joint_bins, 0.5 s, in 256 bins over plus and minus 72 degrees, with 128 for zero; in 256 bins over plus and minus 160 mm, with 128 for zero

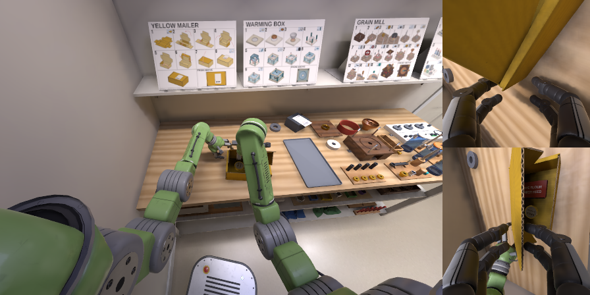R joints -27 4 49 85 41 -138 -113, 569 -4 229, 52 5 -85, -85 -9 -52, 25, tips 19 -20 146, 18 21 146, -18 21 147, -18 -20 146. L joints 1 22 46 23 55 -89 -31, 689 91 48, 28 -46 -85, -52 67 -53, 50, tips 18 33 147, 18 -33 146, -18 -33 147, -18 33 147. Torso joints 755. Base. Head 10 48. Camera 112 15 740, 66 12 -75, 18 -98 0

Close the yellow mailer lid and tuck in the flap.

128 128 128 128 128 128 128 21 128 133 128 128 123 128 128 123 128 128 133 128 128 128 128 128 128 128 128 100 128 128 128 128 128 128 128 128 128 128 128 128 128 128 128 128 128 128
